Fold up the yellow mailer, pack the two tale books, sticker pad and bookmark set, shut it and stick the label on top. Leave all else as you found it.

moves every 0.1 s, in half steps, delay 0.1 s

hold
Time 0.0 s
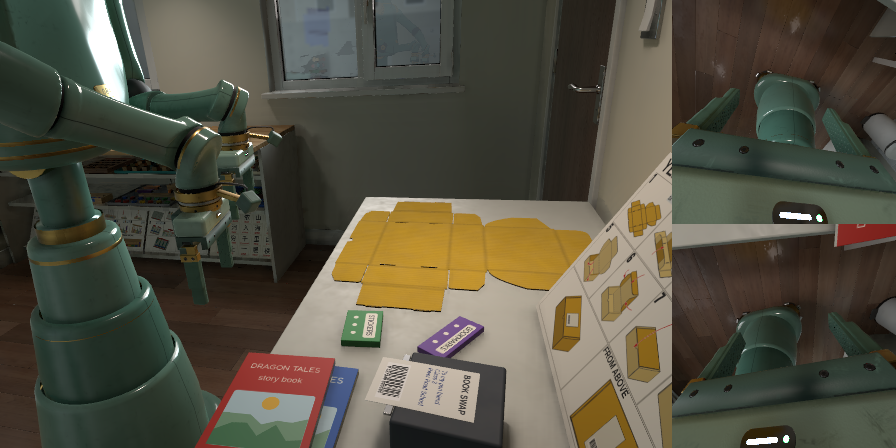C522 R444589416500600500489500401110e403497370 L444582484501600500490500401110e382525522

Le506500510
L500498500e515500524
Le519500530
hold
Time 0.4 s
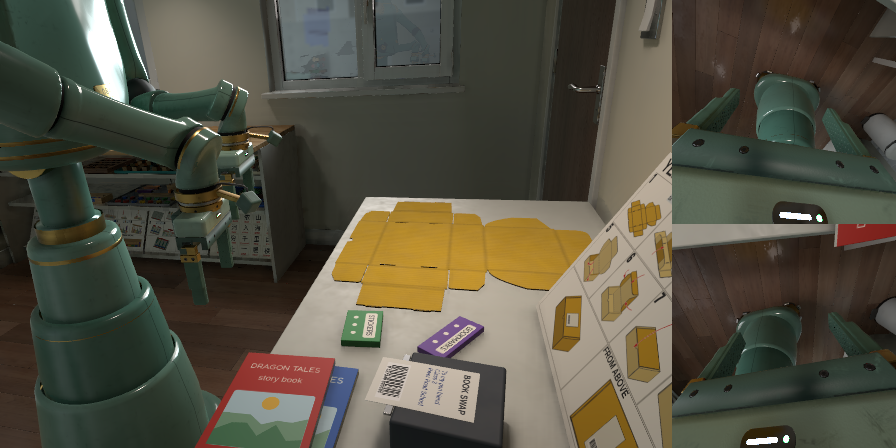C522 R444590416500600500489500401110e403497370 L444582484501600501490501401110e384525526

hold
hold
B500501500
B503508497
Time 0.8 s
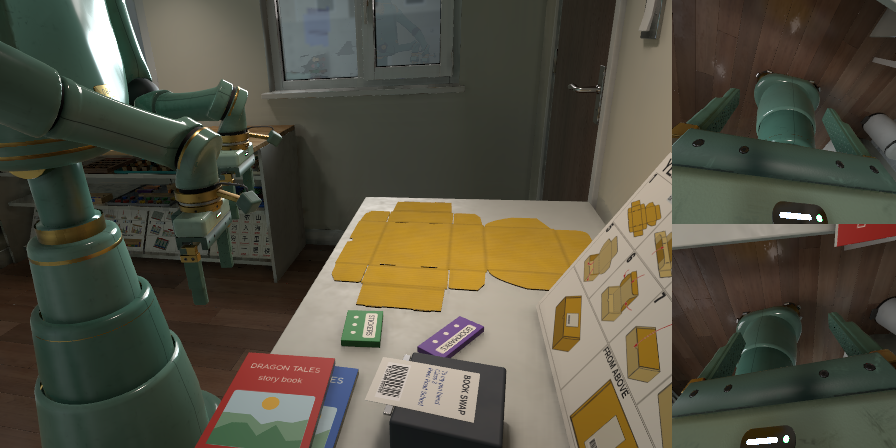C522 R444589416500600500489500401110e403497370 L444582484501600500490501401110e385525527

B507520493
B510531490
B514541487
R500498504 B517549484
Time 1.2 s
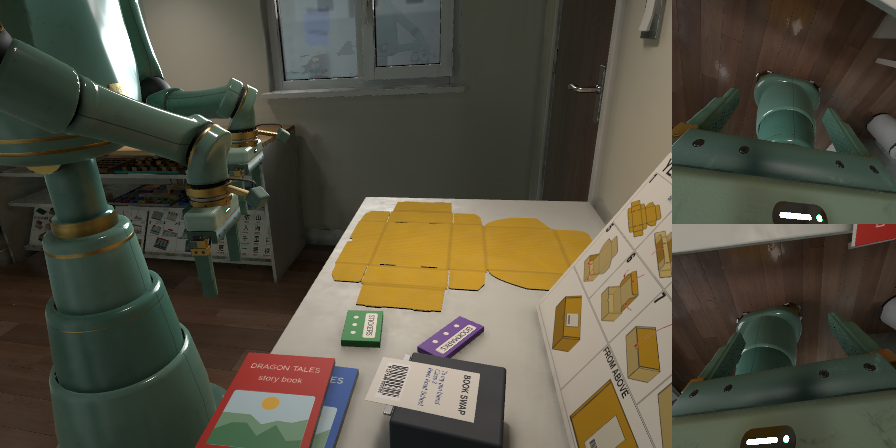C522 R448590424500600500486500401110e405497376 L449582492501600501487501401110e389525534

B518554482
B519557481
B520558481
B519556482
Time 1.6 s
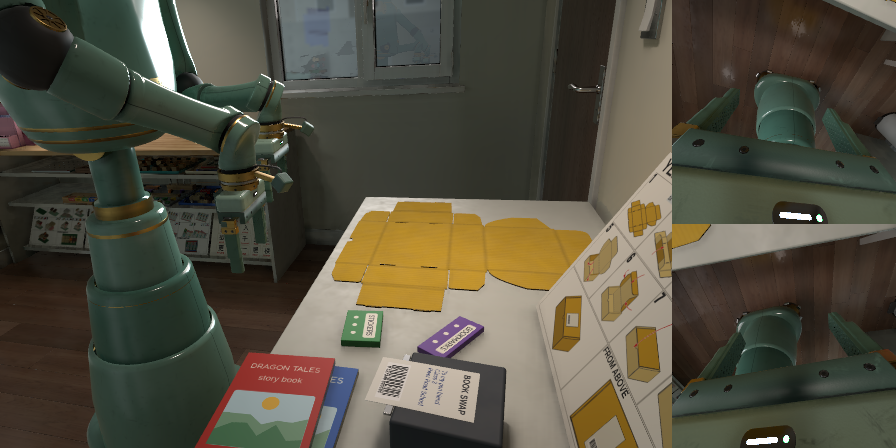C522 R456589443500600500481500402110e410497396 L461582510501600500482501402110e403525554

B517550484
L498500498 B515542487
B511533489
B507522493
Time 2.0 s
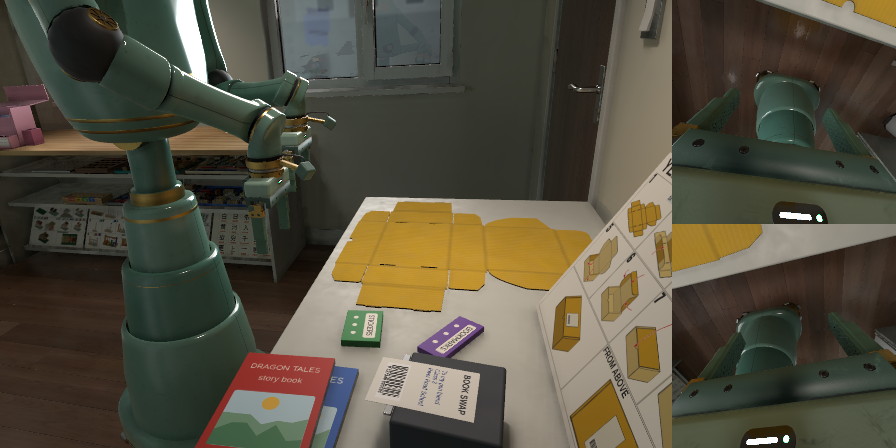C522 R464589458500600500476500403110e417497415 L472582525501600500477500403110e418525573

B503510497
hold
hold
hold
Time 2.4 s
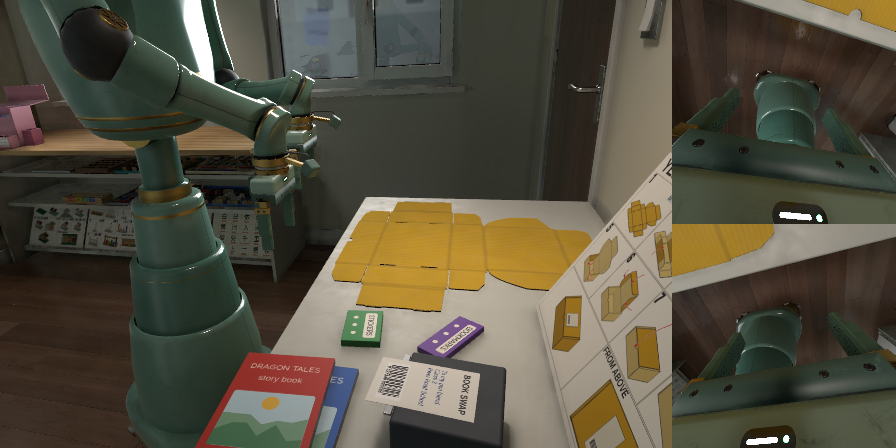C522 R465589461500600500475500403110e418497420 L474582528501600500476500403110e421525578

hold
hold
L500498494
L502496480496504498500e510498500
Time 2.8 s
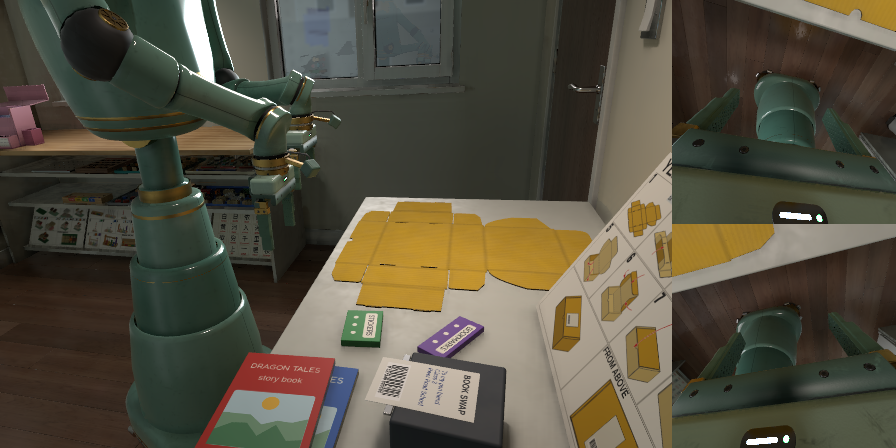C522 R465589461500600500476500403110e418497420 L474582527501600500476500403110e421525578

L503494460490508498500e522496501
L505490444486512498500e534494499
L504488430484516496500e544490499
L498488420484520498500e554484499
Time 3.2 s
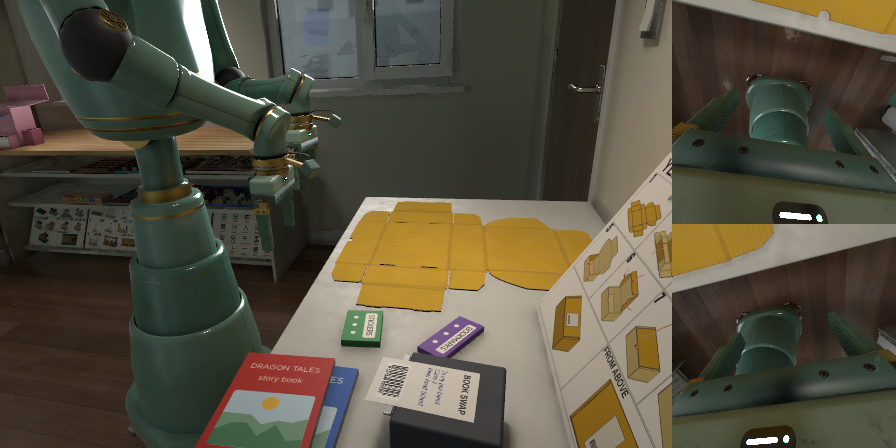C522 R465589461500600500476500403110e418497420 L475580515502600491467492406110e429524577

L494490420482522500500e564480499
L492496428484522500500e570474500
L491502442486520502500e574468502
L495510460490516504500e578460504
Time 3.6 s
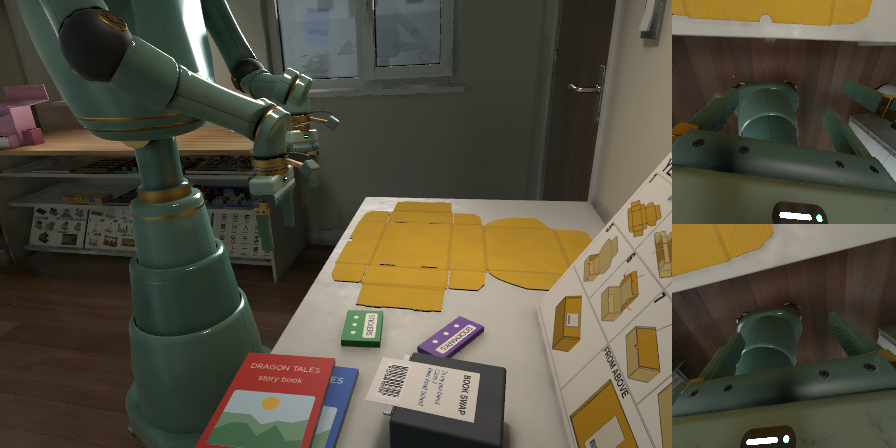C522 R465589461500600500475500403110e418497420 L474579499500598480452482414110e444518576

L506520486494512504500e578454506
L522526509500506502500e578446508
L541528533504500502500e576442510
L563528555506494500500e570438514
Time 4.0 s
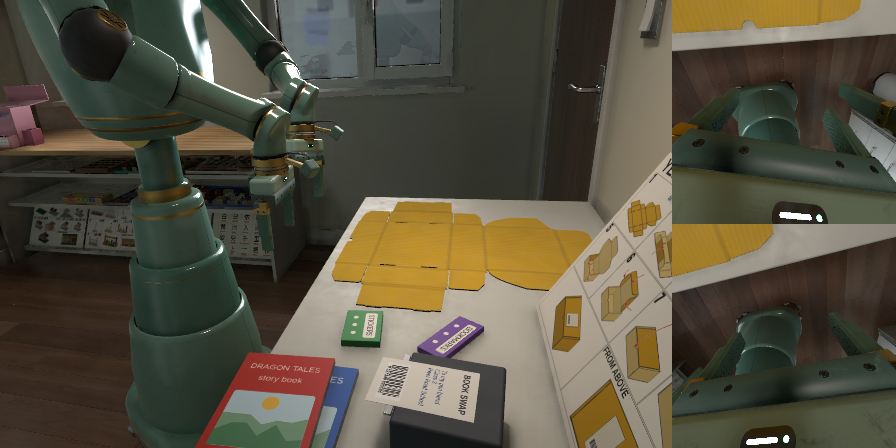C522 R465589461500600500476500403110e418497420 L478585500498598480448482416110e460507578

L586522570506488496500e564434517
L602512582506482492500e558434517
L612500587506478488500e550436517
L616490587506478486500e542440515
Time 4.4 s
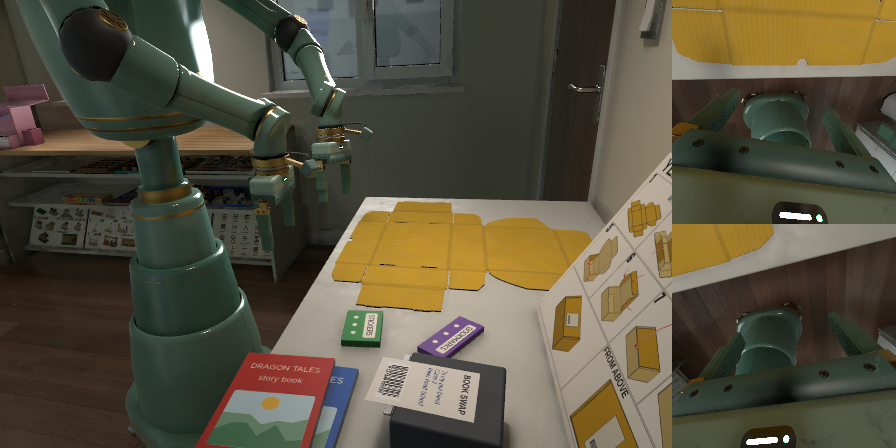C522 R465589461500600500475500403110e418497420 L500588517506599485458489410110e473492581

L614480583504478486500e536444515
L604474576502478486500e528450513
L589472564502482486500e520460512
L569474550502488488500e514470508
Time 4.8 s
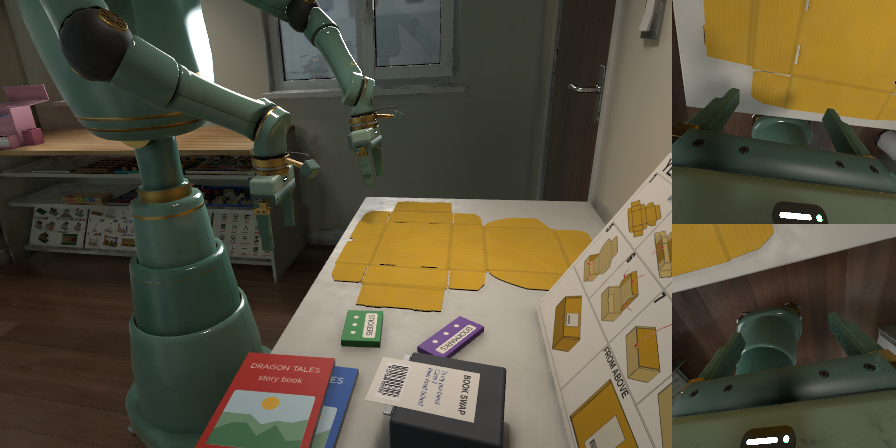C522 R466589461500600500475500403110e418497420 L522584533518598488471494405110e479484584

L545480535502492490500e510478506
L522488517500494494500e506488502
L508496504500498498500e502498500
L500500500
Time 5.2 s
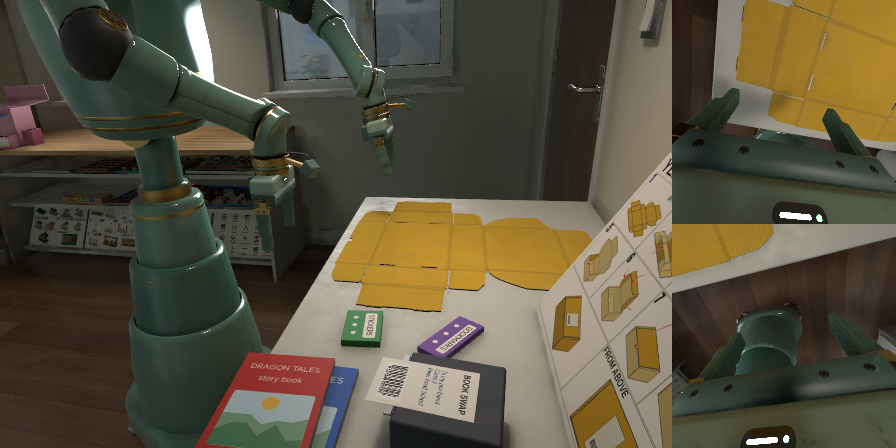C522 R465589461500600500476500403110e418497420 L531580539524596489476495403110e481478585

hold
hold
R540490487500500492500
R581482476498500486500
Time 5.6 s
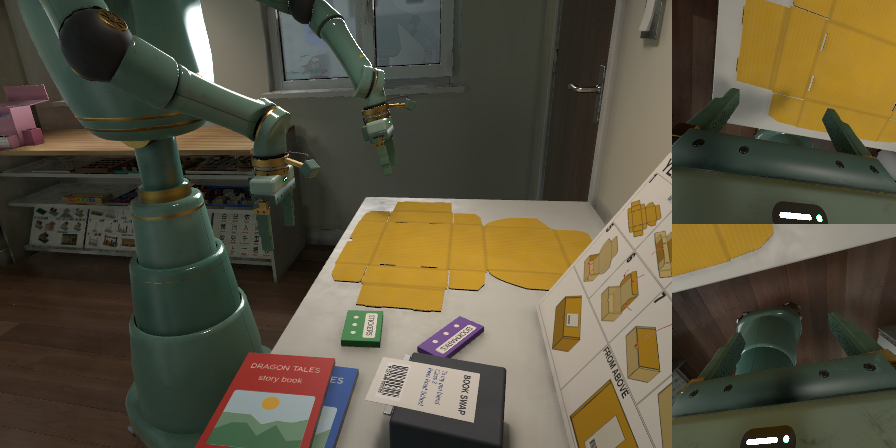C522 R469589459502600500475500403110e419497420 L530580539524596489476496403110e481479585

R597478474498500484500
R597478474500500482500
R597478474500500480500
R595478474498502480500
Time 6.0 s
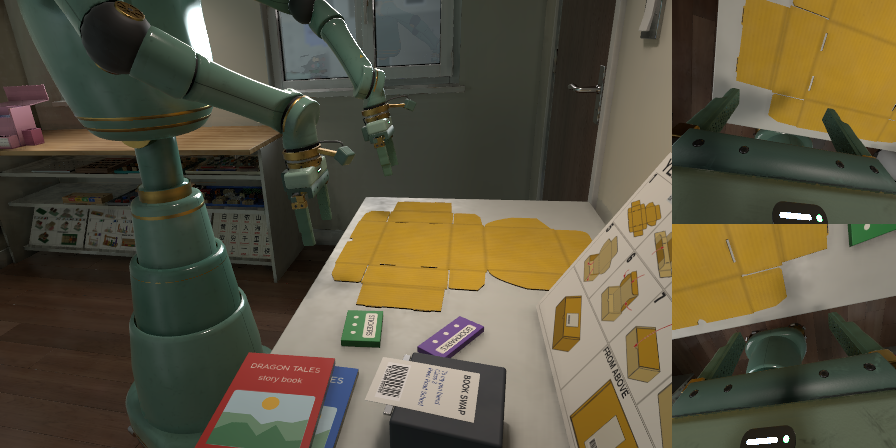C522 R491584453515599499476503403110e426495424 L531580539524596490476496403110e481479585

R595476474498502482500
R589478476500500482500
R556486487
hold
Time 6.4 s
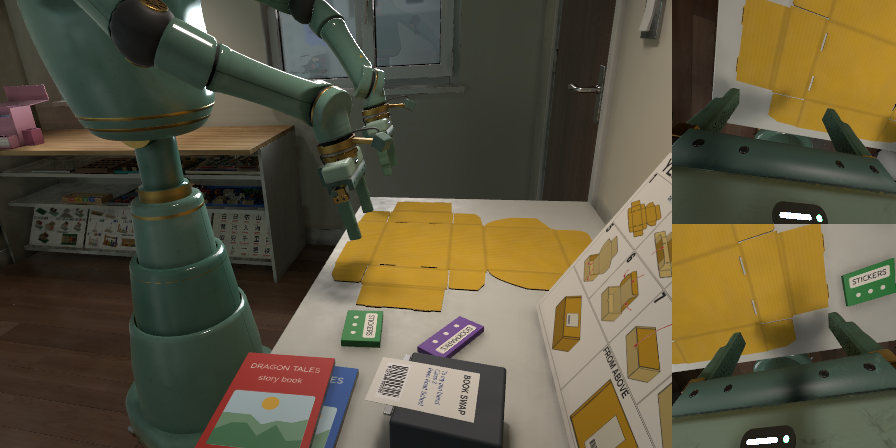C522 R508580448525597498475505403110e432494431 L531580539524596490475496403110e481479585

hold
hold
hold
hold
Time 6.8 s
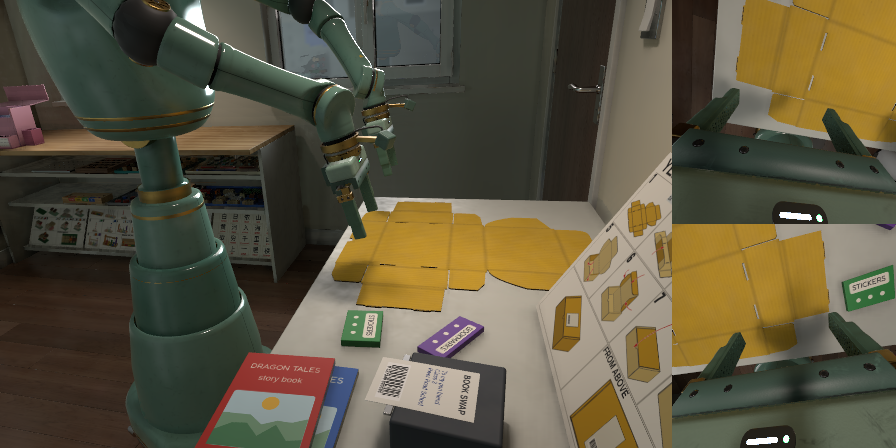C522 R508580448526597498475505403110e432494431 L530580539524596489475496403110e481479585

R500498500
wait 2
Re502500490 L500498500e506500506
Le508500510
hold
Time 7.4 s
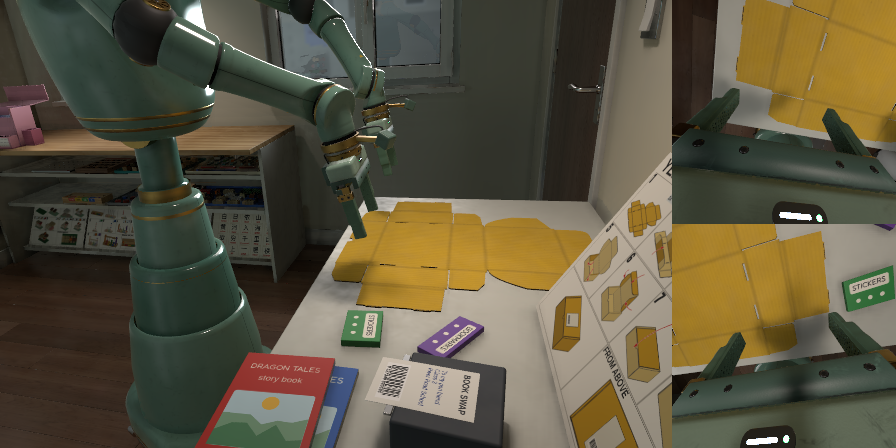C522 R508580448526597498475505403110e433494430 L531580539524596489476496403110e481479585

Re498508488 L500496500e506500510
Re498512484 Le508502512
R498498500e498514482 Le510504512
Re500514482 L500496500e510502512
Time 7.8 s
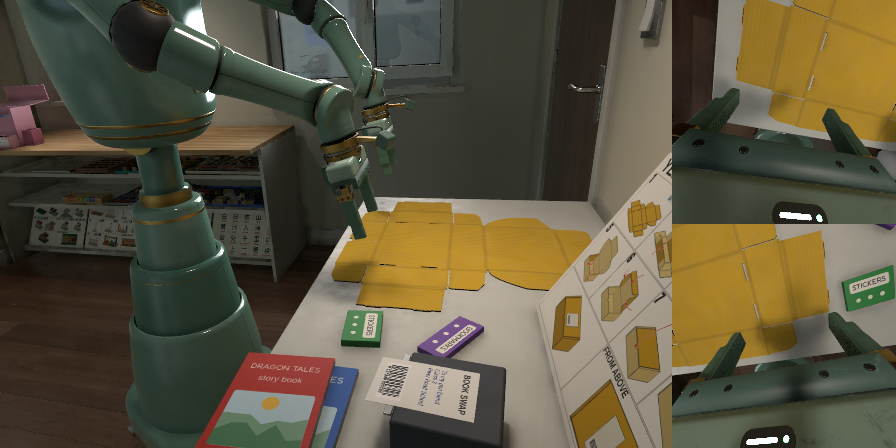C522 R508580448526597498475505403110e432496427 L530580539524596489476496403110e483479588

Re500516482 Le510504514
Re500518480 Le510506514
Re500518480 Le510506514
Re500520480 L500498500e510508514
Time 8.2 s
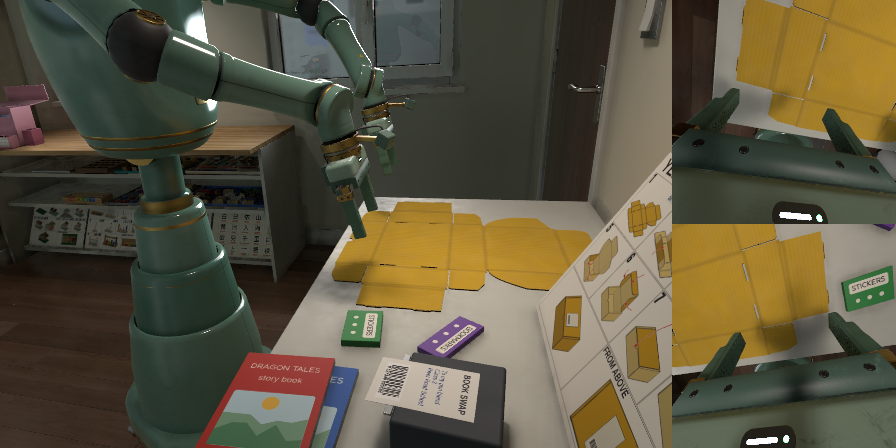C522 R508580448526597498475505403110e432499423 L530580539524596489476495403110e485480591

R500498500e500520482 Le510508514
Re502522480 Le510510514
Re502522480 Le510510516
Re502524480 Le510512516
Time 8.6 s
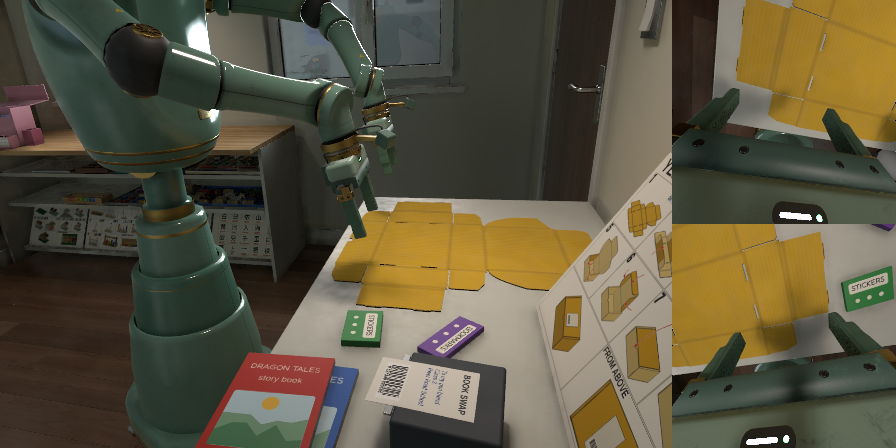C522 R508580448526597498475505403110e432504418 L531580539524596489476496403110e488482594

Re502524480 Le508512516
Re504524482 L498498500e508512514
R498498500498500500500e504524482 Le508512514
Re504524482 Le508514514
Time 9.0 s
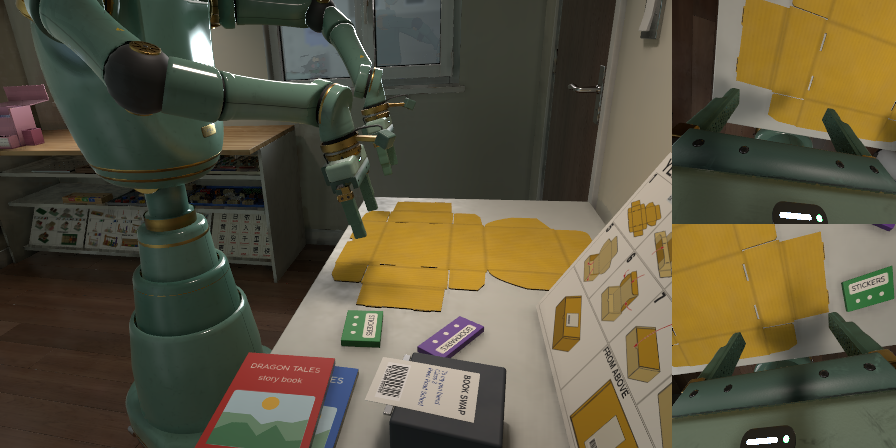C522 R508580448526596498475505403110e433511413 L531580539524596489476496403110e490485598

R498500500500500500500e506524484 Le508514514
Re506524484 Le506514512
Re506524486 L498498498e506516512
Re508522486 Le506516512
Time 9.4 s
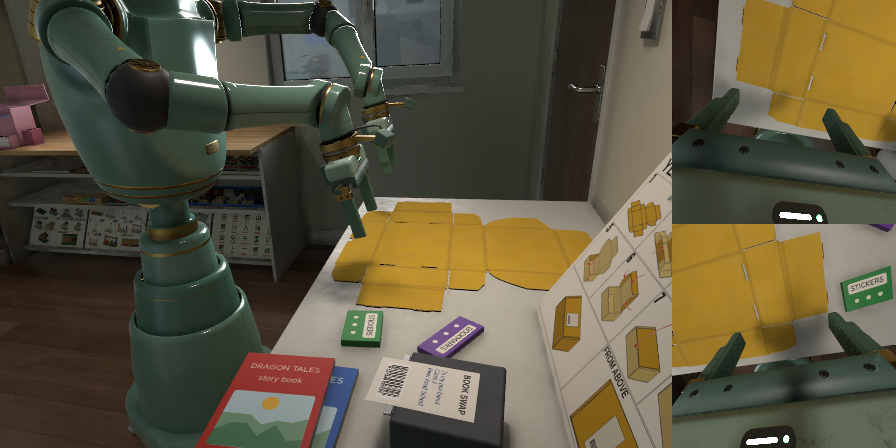C522 R508580448526596497475504403110e434515410 L531580539524596489476495403110e491487601

Re508522486 Le506516512
Re508522486 L500500500e506516510
Re508522488 L500500500500502500500e506514510
Re508522488 Le506514510
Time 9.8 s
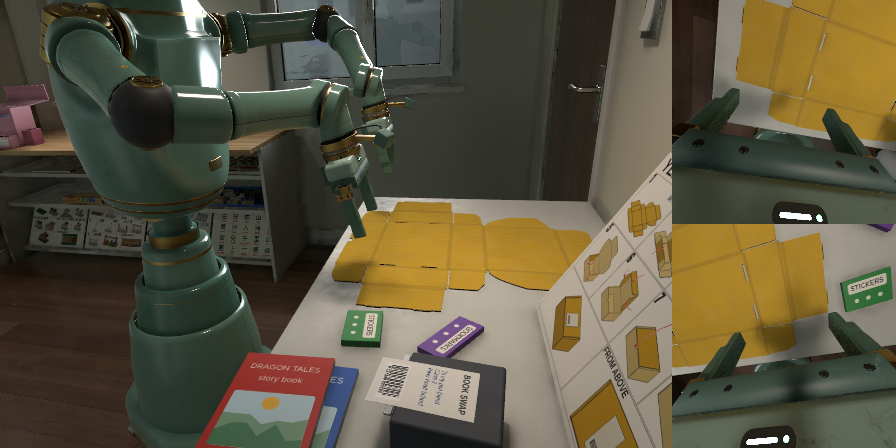C522 R508580448527596498475504403110e435520407 L531580539524596489476495403110e493491603

Re510522488 Le506516510
Re510522488 Le506518510
Re510522488 Le506518510
Re510522488 Le506518510
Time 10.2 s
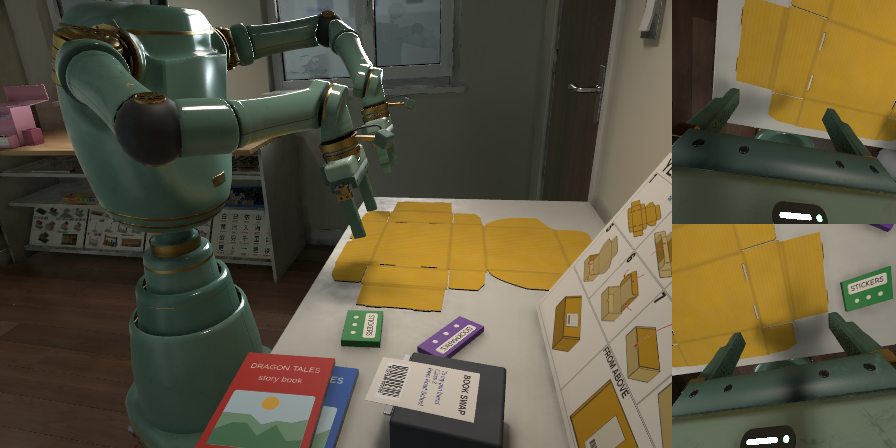C522 R508580448526596498475504403110e438526403 L531580539524596489475495403110e494495606

Re512522488 Le506518510
R500500500e512522488 Le506518508
Re512522490 Le506520508
R498500500e512520490 Le504520508
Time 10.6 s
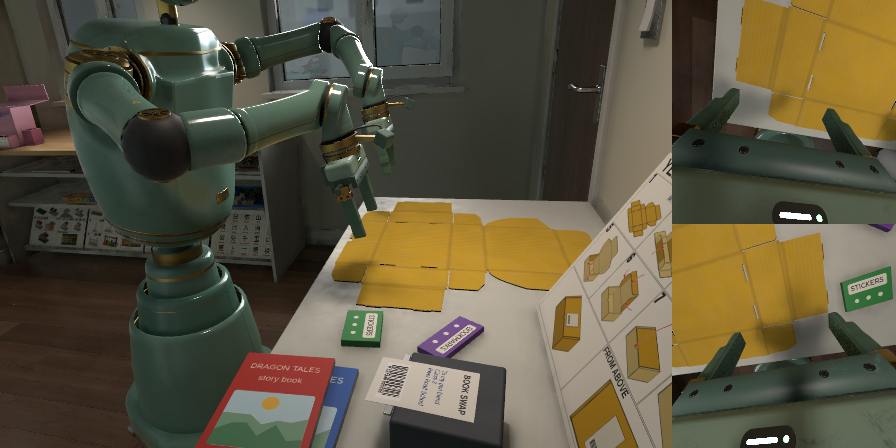C522 R508580448527596498475504403110e440530401 L531580539524596489476495403110e495498608

Re512516492 L498500500e504516506
Re510514494 Le504514504
R500500500e508512494 Le504514504
Re508512494 Le504514504
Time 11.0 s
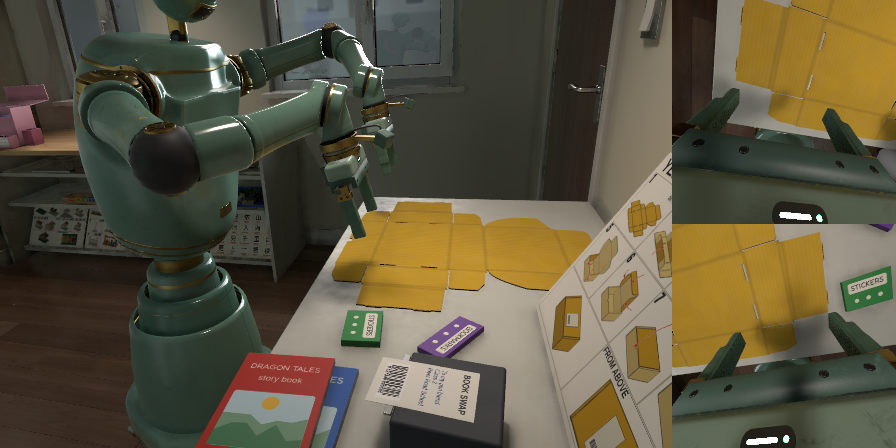C522 R508580448526596498475504403110e442534399 L531580539524596489476495403110e496502610

Re508512496 L498502500e504512502
Re506508496 Le502510502
R498502500e506508496 Le502508502
Re504508498
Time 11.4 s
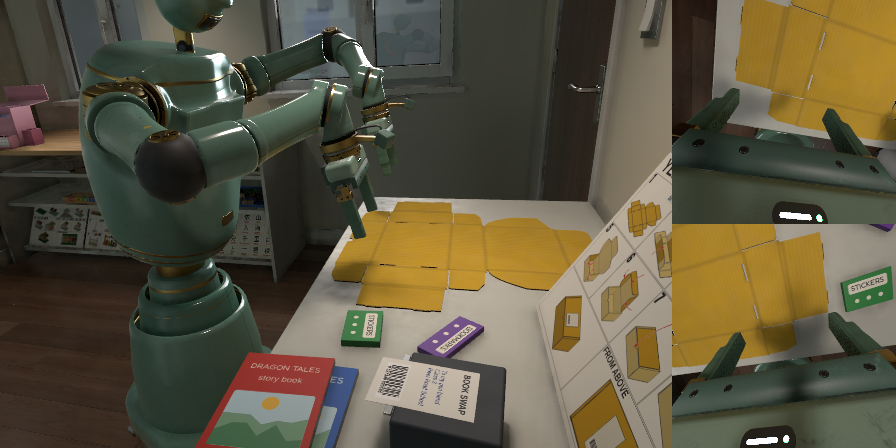C522 R508580448526596498475504403110e443536398 L531580539524596489476495403110e496504611

L500502500
Re502502500 Le502506500
hold
hold
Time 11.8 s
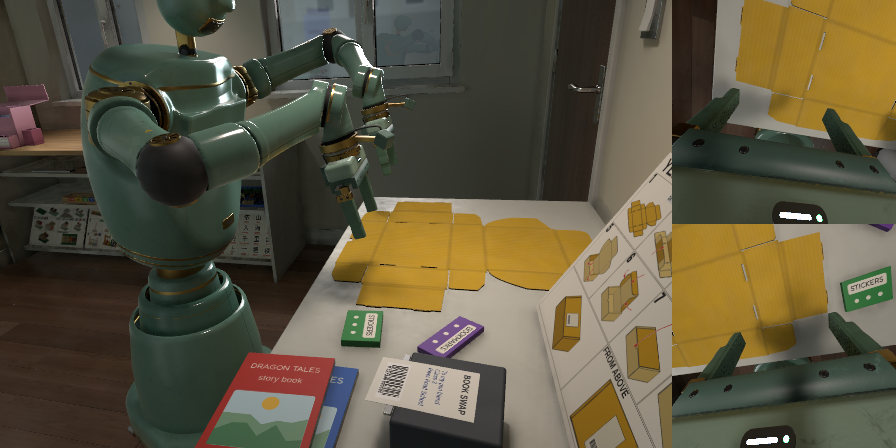C522 R508580448526596498475504403110e444537398 L531580539524596489476495403110e497505611

hold
hold
R538510497 L536510489
R578520492 L575520476
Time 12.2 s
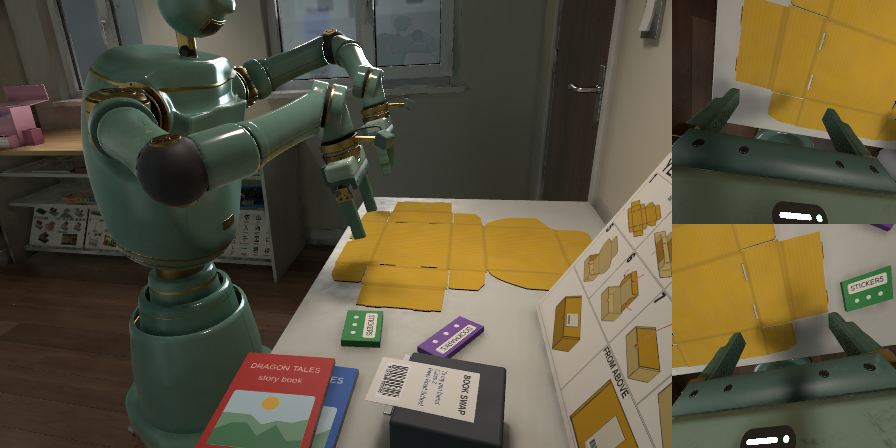C522 R508580448526596498475504403110e444537398 L531580539524596489476495403110e497506611

R592526488 L589526470500502502500
R590522488 L589522470500502500500
R588518488 L587520470
R588520490 L587522470
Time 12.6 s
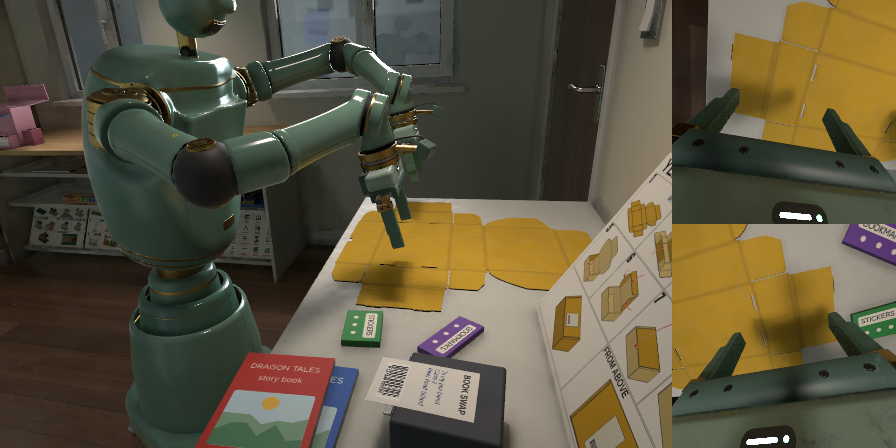C522 R529585446525597498475504403110e456541409 L551585532523597490475496403110e504514597

R590524488 L589524470
R584522490 L583520474
R550512495 L550512485
R516502498
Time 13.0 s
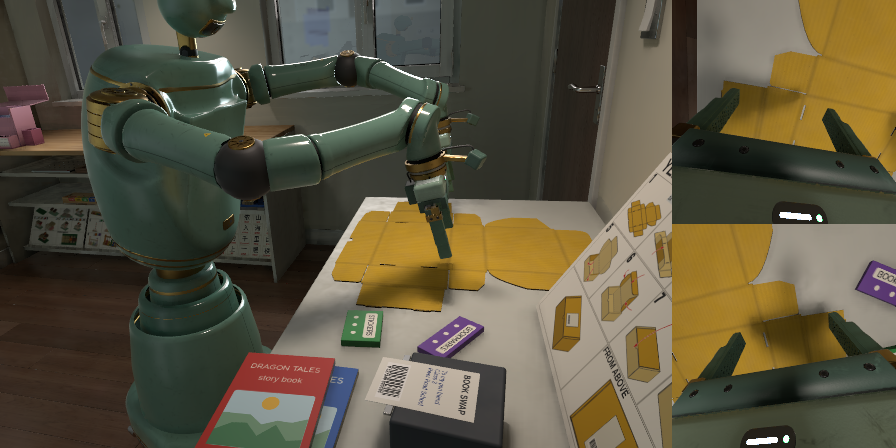C522 R547591443525597498475504403110e465543421 L569590526523597490475496403110e507522583

L500496498
hold
R500506500 L502506500
R506532498 L508532498
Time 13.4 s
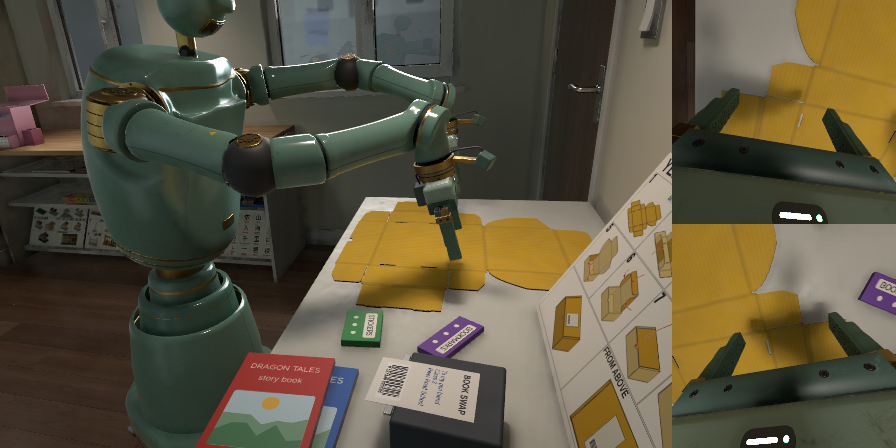C522 R548590443526597498475504403110e465543421 L569590526524597490475496403110e507522583

R510558496 L512558496500502500500
R508562496 L508564498e504536480
R502554500 L502554498e502526488
R500540500 L500540500e500522492
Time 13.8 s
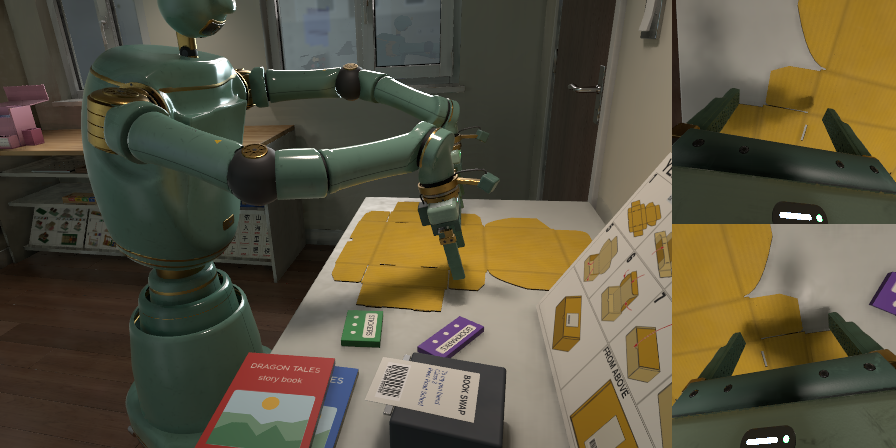C522 R550601442526597498475504403110e466548424 L571601525523597490474496403110e507529579

R500532500500502500500 L500532500
R498524500 L500524500
R498518500 L498518500
R500508500 L498508500
